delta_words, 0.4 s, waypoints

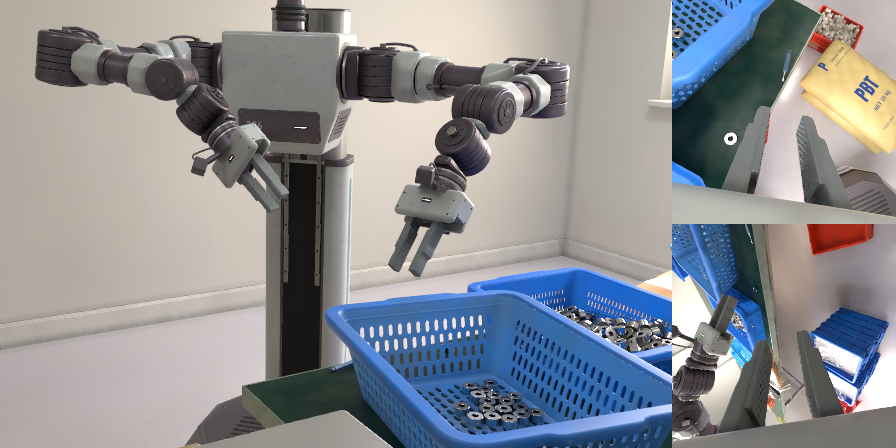R -89 284 1315, 64 65 -41, -49 76 44, 27. L 109 344 1134, -42 77 -48, -72 3 69, 29. Camera 459, 1 23 97, 100 -2 0

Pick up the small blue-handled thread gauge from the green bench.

R right 30 down 44 near 119 tipnear 6 cw 7 tipright 30 close 5 L left 62 down 77 near 70 tipaway 0 close 12
